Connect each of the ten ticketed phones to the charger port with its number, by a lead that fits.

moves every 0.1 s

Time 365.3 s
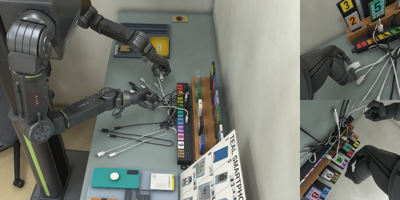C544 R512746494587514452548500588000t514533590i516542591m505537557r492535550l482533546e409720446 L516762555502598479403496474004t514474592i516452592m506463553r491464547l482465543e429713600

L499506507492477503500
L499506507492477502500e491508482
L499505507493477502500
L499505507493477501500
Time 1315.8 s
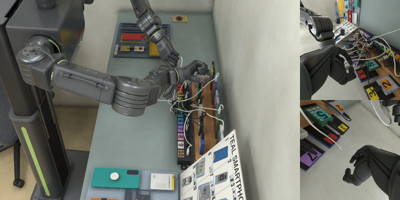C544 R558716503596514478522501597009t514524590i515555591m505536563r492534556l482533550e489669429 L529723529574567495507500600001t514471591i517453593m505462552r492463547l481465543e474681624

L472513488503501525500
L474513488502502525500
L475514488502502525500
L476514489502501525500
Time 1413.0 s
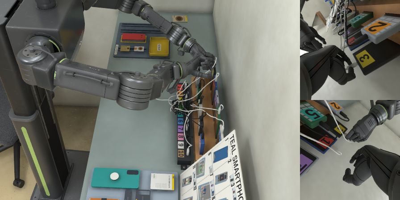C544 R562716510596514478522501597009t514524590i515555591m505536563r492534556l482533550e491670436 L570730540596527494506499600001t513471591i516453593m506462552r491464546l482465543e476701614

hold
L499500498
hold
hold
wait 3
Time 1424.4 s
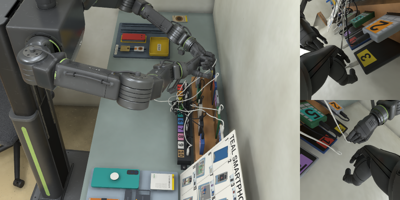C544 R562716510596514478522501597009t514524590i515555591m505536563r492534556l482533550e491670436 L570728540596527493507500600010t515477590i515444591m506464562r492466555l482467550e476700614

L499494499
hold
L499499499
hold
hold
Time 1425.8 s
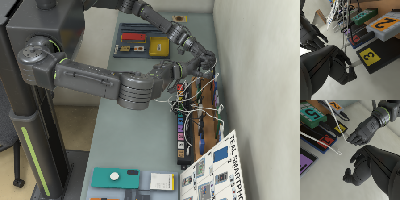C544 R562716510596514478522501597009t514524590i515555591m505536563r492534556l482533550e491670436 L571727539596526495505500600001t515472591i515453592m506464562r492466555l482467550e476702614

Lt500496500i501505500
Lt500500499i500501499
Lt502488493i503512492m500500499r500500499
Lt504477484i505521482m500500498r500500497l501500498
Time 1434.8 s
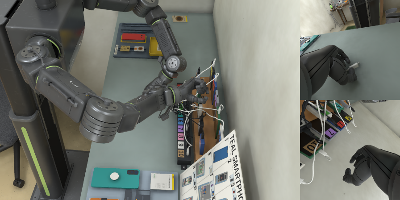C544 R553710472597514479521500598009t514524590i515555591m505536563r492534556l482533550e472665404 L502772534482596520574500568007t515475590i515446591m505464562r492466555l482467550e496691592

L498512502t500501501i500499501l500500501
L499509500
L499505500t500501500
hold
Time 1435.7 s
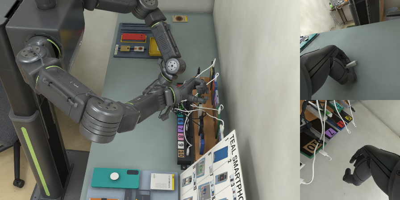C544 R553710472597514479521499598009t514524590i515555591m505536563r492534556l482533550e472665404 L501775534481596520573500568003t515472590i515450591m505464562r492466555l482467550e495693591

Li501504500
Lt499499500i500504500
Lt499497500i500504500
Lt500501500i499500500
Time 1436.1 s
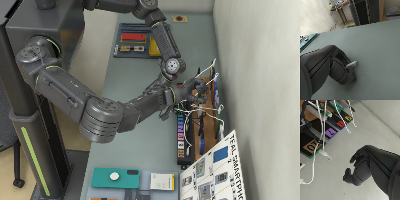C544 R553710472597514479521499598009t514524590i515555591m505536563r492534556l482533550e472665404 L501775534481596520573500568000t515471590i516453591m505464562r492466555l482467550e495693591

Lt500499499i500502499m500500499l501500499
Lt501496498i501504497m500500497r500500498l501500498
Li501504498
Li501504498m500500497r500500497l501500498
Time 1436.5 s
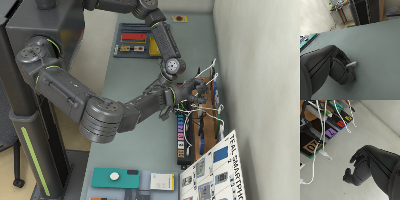C544 R553710472597514479521500598009t514524590i515555591m505536563r492534556l482533550e472665404 L501775534481596520573500568000t515470589i516455591m505464560r492466554l482467549e495694591

L499500500t500497500i500502500m500500497l500500498
Lt500498500r500500498l500500498
Lm500500498r500500498
Lr500499498l500499499
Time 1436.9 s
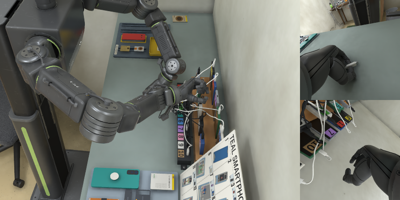C544 R553710472597514479521499598009t514524590i515555591m505536563r492534556l482533550e472665404 L501775534481596520573500568000t515470590i516455591m505464557r492467551l482467546e495694591

L499500501t500496499i500503498
R494498501501499504500 L497498502t500493497i501507496l500499499
R487496502501499509500 L495495505t501489495i502510494m500499499r500499499l500499499
R480495503502498515500 L492492508501499501500m500500498r500499498l500499498
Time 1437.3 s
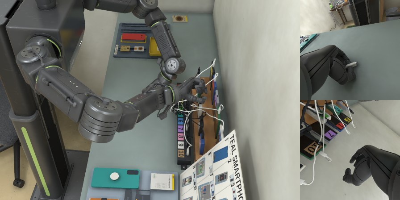C544 R552710472596519480521500598009t514524590i515555591m505536563r492534556l482533550e471663403 L501774535481596520573500568000t514469590i516455591m505463556r492465550l482466545e495693592

R475496504503498519500 L489488511502499502500t501493497i501506497m500500498
R472500504504497522500e489479493 L486483515503498502500t501494498m500500498r500499498
R471506504504497523500e491481496 L483480518503498503500l500500499
R471514504504497524500 L483479519503498503500m500499499r500499498
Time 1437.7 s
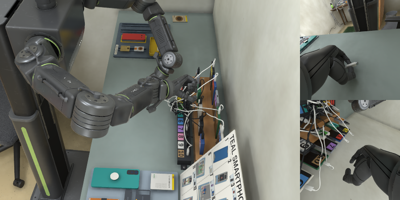C544 R542711474589542484518501598009t514524590i515555591m505536563r492534556l482533550e467656401 L496769539479595523572500569000t514470590i516455591m505463554r492464548l482465544e494690597

R472520504504498524500e496487499 L484482517t501493497i501507497m500499499
R472527504504498524500e499494500 L489487512502499502500t502491496i502508496
R473532504504498523500 Lt501493496i501507496
R476534503504497521500 Lt501493497i501506496
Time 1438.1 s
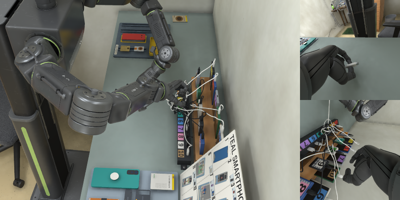C544 R533721475575565488515501599009t514524590i515555591m505536563r492534556l482533550e466653401 L493765543476594524571500570000t514470590i516455591m505462553r492464547l482465543e492687603

R480532502503498517500
R487522501502499511500
hold
hold
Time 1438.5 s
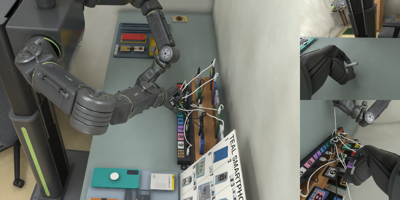C544 R529729475567574491513500599009t514524590i515555591m505536563r492534556l482533550e468654402 L493765543476594524571500570000t514470590i516455591m505462553r492464547l482465543e492687603

R498500501
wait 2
L496500503
L493500507
L489500511
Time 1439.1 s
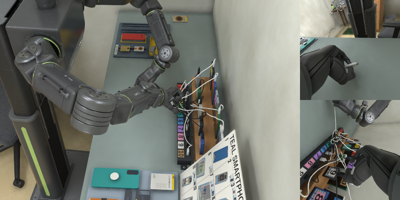C544 R529729476566574491513500599009t514524590i515555591m505536563r492534556l482533550e468654402 L492765544476594524571500570000t514470590i516455591m505462553r492464547l482465543e491687603

L487500514
L486499515
L486499515e493494513
L490500511
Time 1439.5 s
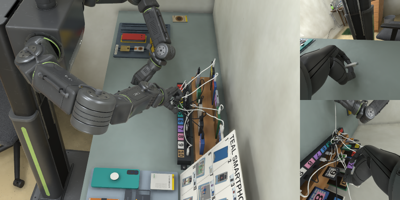C544 R529729476567574491513500599009t514524590i515555591m505536563r492534556l482533550e468654402 L489765548476594524571500570000t514470590i516455591m505462553r492464547l482465543e489686608

L494500506
hold
hold
hold
L497500503
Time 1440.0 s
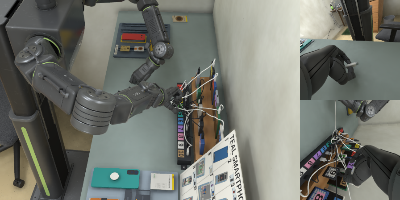C544 R529729476567574491513500599009t514524590i515555591m505536563r492534556l482533550e468654402 L487765550476594524571500570000t514470590i516455591m505462553r492464547l482465543e488685609

L494500505
L491500509
L488499512
L486499515
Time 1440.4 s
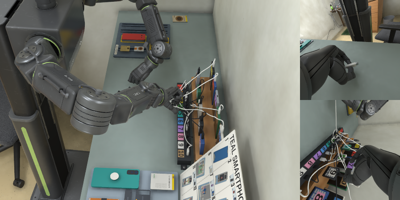C544 R529729476567574491513500599009t514524590i515555591m505536563r492534556l482533550e468654402 L485765552476594524571500570000t513470590i516455591m505462553r492464547l482465543e486685611

L484499517
L485500516i501507497
L486500514t503491496i502508496
Lt503490495i502510495
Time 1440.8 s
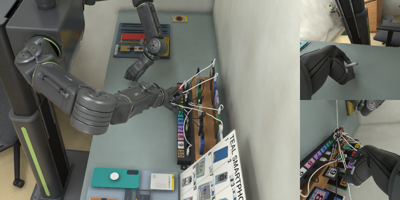C544 R529729476567574491513500599009t514524590i515555591m505536563r492534556l482533550e468654402 L481765557476594524571500570000t513469590i516455592m505462553r492464547l482465543e483684616

L494500505t503488494i502511493
Lt503487493i501512492
Lt503486492i502513491
hold
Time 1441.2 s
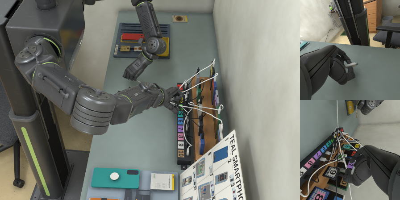C544 R529729476567574491513500599009t514524590i515555591m505536563r492534556l482533550e468654402 L479765558476594524571500570000t513469590i516456591m505462553r492464547l482465543e482684617

hold
L504501495
L510502489
L517503481
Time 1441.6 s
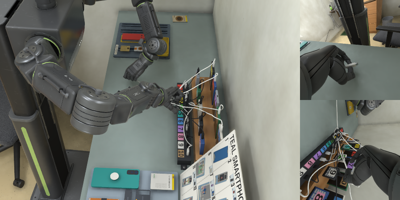C544 R529729476567574491513500599009t514524590i515555591m505536563r492534556l482533550e468654402 L480765557476594525571500570000t513469590i516456591m505462553r492464547l482465543e483684615

L520504477
L516502481
Lt503490495i502509495l500499499
Lt503494497i501506497
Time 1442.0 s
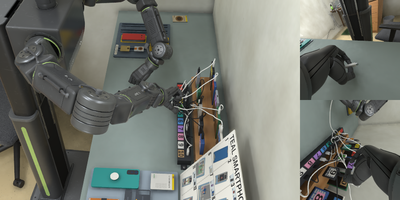C544 R529729476566574491513500599009t514524590i515555591m505536563r492534556l482533550e468654402 L486766551476594525571500570000t513469590i516456591m505462553r492464547l481465543e487686609

hold
L499500500t502493497
hold
hold
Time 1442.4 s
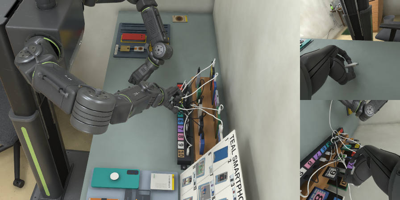C544 R529729476567574491513500599009t514524590i515555591m505536563r492534556l482533550e468654402 L486766550476594524571500570000t514470590i517456592m505462553r492464547l481464542e487686609

L497501494500497500500t501494497i499505497
L494502489501493501500t501494498
L491503481501487502500t502495498i500504498r499500501l501501501e503504494
L488505475502483503500m500500501
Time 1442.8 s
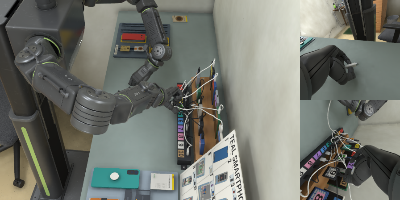C544 R529729476567574491513500599009t514524590i515555591m505536563r492534556l482533550e468654402 L485767548475594524568500573000t513470590i516455592m505462553r492464547l481464542e488687609

L487506471502480503500i501504498
L486507470502479503500t501495498r500501501l500500501
L487509473502481503500
L488511477501485502500t501494497i501505497
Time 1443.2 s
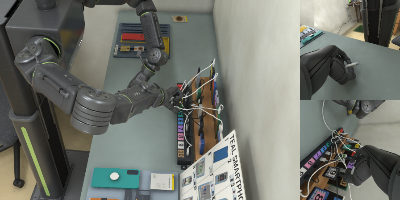C544 R529729476567574491513500599009t514524590i515555591m505536563r492534556l482533550e468654402 L481769539466592520551500586000t514470591i516455592m505462554r491464548l482465544e488690606

L491513483500489501500i501506496r500499499l500500499
L493512487500492500500i500505497m500500499
L495510491500494500500t501496498i500503498m500501500l501500500
L496508493500496500500t501497499i500502499r500500501
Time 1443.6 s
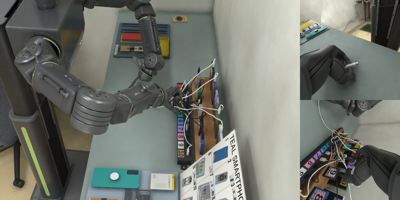C544 R529729476567574491513500599009t514524590i515555591m505536563r492534556l482533550e468654402 L479773533463591516539500592000t514470590i516455591m505462553r491464547l481465543e488693605

Lt500499500i500501500m500500501r500500501l500500501
Lt500501500i501500500m500499500
Lt500501500i501499500
Lt500502500i501499499r500500499l500500499
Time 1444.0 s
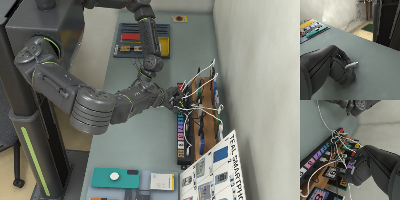C544 R529729476567574491513500599009t514524590i515555591m505536563r492534556l482533550e468654402 L478775532462591515537500593000t514471590i516454592m505462554r491464548l481465544e488694604

Lt500503500i500498499
Lt500507500i499493499m500501501r500501501l500500501
Lt499510500i498490500m500501504r500501504l501501503
Lt500510500i498492500m500501506
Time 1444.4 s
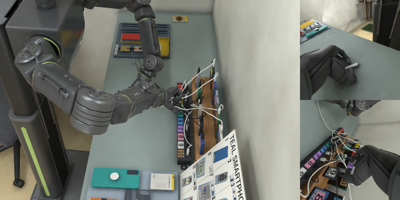C544 R529729476567574491513500599009t514524590i515555591m505536563r492534556l482533550e468654402 L478775532462591515537500593009t514477590i516448591m505463555r491465549l481466545e488694604

Lt500508500m500501506r500500502l501502503
Lm500500505r500502503l501501503
Lt500500501r500501504l500501504
Lt500496500
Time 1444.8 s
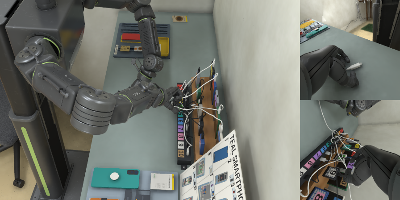C544 R529729476567574491513500599009t514524590i515555591m505536563r492534556l482533550e468654402 L478775532462591515537500593018t514484590i514444591m505463562r492466553l482467549e488694604

hold
Lt500495500r500500501
Lt500498500i500503500l501500500
Lt500496499i501505498m500500498r500500498l501499498
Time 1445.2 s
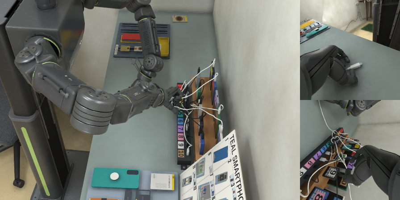C544 R529729476567574491513500599009t514524590i515555591m505536563r492534556l482533550e468654402 L478775532462591515537500593013t514479590i514444591m505463562r492466555l482468550e488694604

L500500501i501504499m500500497l501500498
L501500503t500499501i500498501m500500501r500500501l500499500
L501500505500501500500r500500502l500500501e501497501
L500500506500505500500t500501501
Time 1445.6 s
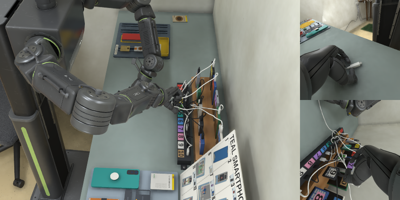C544 R529729476567574491513500599009t514524590i515555591m505536563r492534556l482533550e468654402 L478775532462591515537500593010t514476590i515445591m506463562r492466555l482467550e488694604

hold
L499500503500504500500
Lt500502500i499499500
hold
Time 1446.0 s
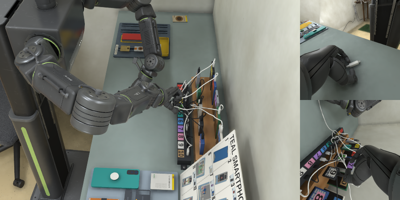C544 R529729476567574491513500599009t514524590i515555591m505536563r492534556l482533550e468654402 L479775533463591517541500591011t514477590i515444592m505463562r492466556l482467550e488693604

Lt500501500i499500500
L499499500501500499500t500498500i500502500m500500499r500500499
L498499500503499497500t500497499i500503499m500500498r500500498l500500498
L498499500505499495500m500500497
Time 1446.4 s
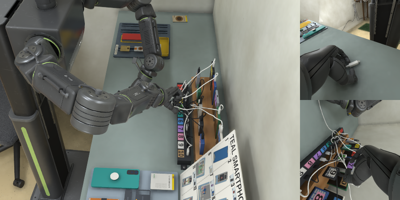C544 R529729476567574491513500599009t514524590i515555591m505536563r492534556l482533550e468654402 L478775534464592518541499591010t514477590i514445591m506463562r492466555l482467550e489693604

L498499500506499494500i500502499m500500497r500500497
L497498500507500494500t500501501i500499501m500500502r500500501l500500501
L497499500507500494500
L497498501507500493500
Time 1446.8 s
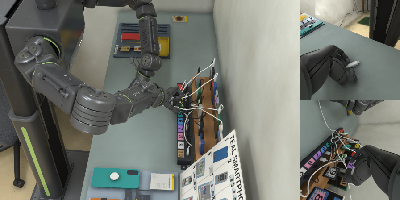C544 R529729476567574491513500599009t514524590i515555591m505536563r492534556l482533550e468654402 L478774534471592525540488591009t514476590i515446591m506463562r492466555l482467549e491690603

L498499501507499493500r500500501
L498499501507499493500
L497500501507500494500
L498500501505500495500i499499501
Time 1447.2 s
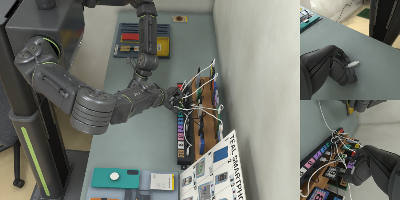C544 R529729476567574491513500599009t514524590i515555591m505536563r492534556l482533550e468654402 L478774534477592532538478590010t514477591i515445591m506463562r492466555l482467549e493688601

hold
hold
L499501501501500500500t500499500
Lt500495500i500504501
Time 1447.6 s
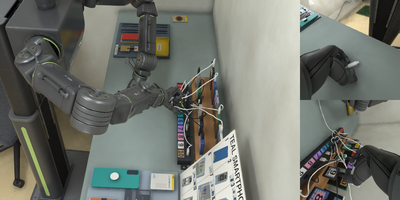C544 R529729476567574491513500599009t514524590i515555591m505536563r492534556l482533550e468654402 L478774534479592534538476589009t514476591i515445591m506463562r492466555l482467549e493687600

hold
Li500505500
Li500505500
Lt500499500i501505500
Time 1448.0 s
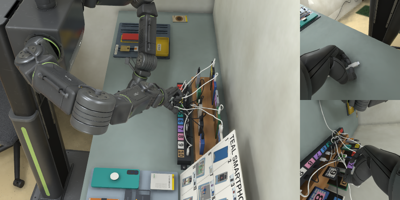C544 R529729476567574491513500599009t514524590i515555591m505536563r492534556l482533550e468654402 L478774534479592534538476589002t514472591i515451592m506463562r492466555l482467549e493687600

Lt500499500i501505500
Lt500501499i500501499
Lt500498498i500502498m500500499r500500499
Lt501497498m500500497r500500497l501500498
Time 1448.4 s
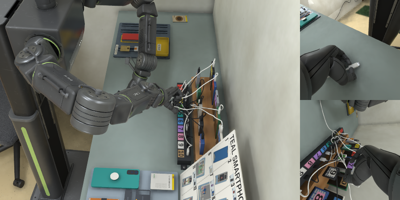C544 R529729476567574491513500599009t514524590i515555591m505536563r492534556l482533550e468654402 L478774534479591534538476589002t514473590i515453591m506463562r492466555l482467549e493687600

Lt501496498i501503499
Lm500500497
Lt500497499i500502500m500500497r500500498l500500498
Lr500499498
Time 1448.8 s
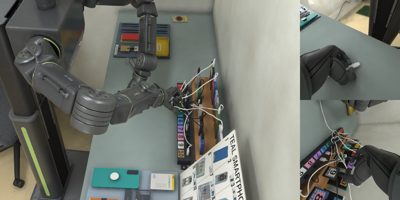C544 R529729476567574491513500599009t514524590i515555591m505536563r492534556l482533550e468654402 L478774534478591534538476589002t515473590i516453592m506463559r492466552l482467547e493687600

Li500502499l500499499
hold
L499501500498500502500
L499501500496501504500
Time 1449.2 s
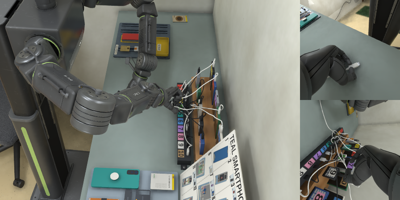C544 R529729476567574491513500599009t514524590i515555591m505536563r492534556l482533550e468654402 L478774534478592533538477589002t514473590i516453592m506463557r492465551l482466546e493687600

L499501501494501505500
L499501501494501505500e496505504
L499501501494501506500
L499501500494501506500
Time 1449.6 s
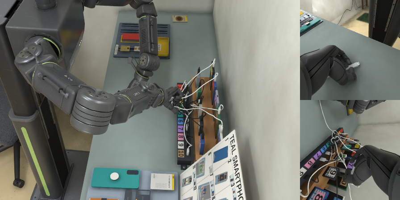C544 R529729476567574491513500599009t514524590i515555591m505536563r492534556l482533550e468654402 L478774534473592528540484590002t515473590i516453592m506463557r492465551l482466546e492689602

L499501500493501506500
L499502500493501506500
L499502500493501506500
L499502500494501505500i500503499m500500499
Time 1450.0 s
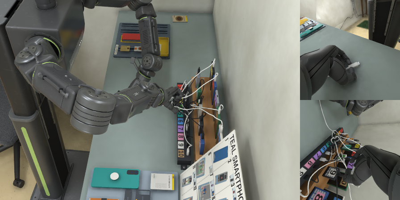C544 R529729476567574491513500599009t514524590i515555591m505536563r492534556l482533550e468654402 L477775534466592521543495590002t515472590i516453591m506463557r492465551l482466546e490691603

L499501500496501504500t500496499r500500499l500500499
hold
hold
hold
R499498500500500499500
